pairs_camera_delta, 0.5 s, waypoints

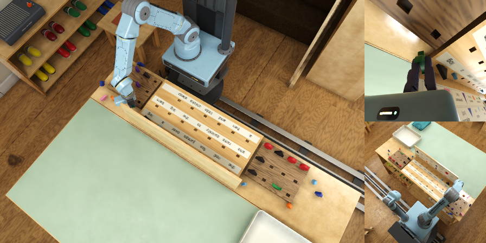R -256 -89 1457, 13 49 86, 94 -35 5, 11. Base. Camera 1342, -6 -37 -93

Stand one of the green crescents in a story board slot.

position x=+82 y=-4 z=-8 rotation rx=+6.0 ry=+15.3 rz=+38.2 grip=-11 | base forward=+0 left=+0 turn_left=+0.0
